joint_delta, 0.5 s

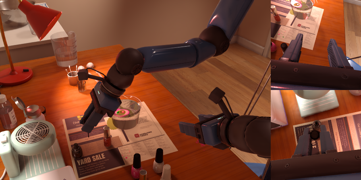R joints -8 24 75 -10 -64 -164, 708 -159 865, 59 -7 -81, -11 -99 0, 22. L joints -3 2 100 59 -90 104, 458 3 903, 5 -86 -50, -100 -6 0, 56. Torso joints 682. Camera 827 424 1362, -36 -76 -55, -91 42 0

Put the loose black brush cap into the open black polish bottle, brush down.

R511572369501561500496 L500499502500500500500
